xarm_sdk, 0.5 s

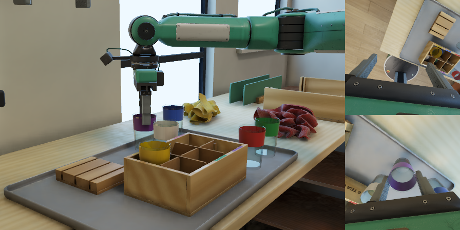R 688 -336 93, 0 0 -100, 53 -85 0, 58. L 602 91 355, 0 0 -100, 0 -100 0, 110. Base. Camera 255 534 331, 37 -90 -23, -92 -38 1
right.set_servo_cartesian([687.5, -336.5, 92.6, -179.9, 0.1, 31.7])
right.set_gripper_position(450)
left.set_servo_cartesian([602.3, 91.4, 355.2, -179.9, 0.1, 0.0])
left.set_gripper_position(850)
base.move(0.0, 0.0, 0.0)

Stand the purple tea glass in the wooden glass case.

right.set_servo_cartesian([685.7, -336.0, 136.2, -179.8, 0.2, 31.8])
right.set_gripper_position(389)
left.set_servo_cartesian([602.3, 91.4, 355.1, -179.9, 0.2, 0.0])
base.move(0.0, 0.1, 0.0)
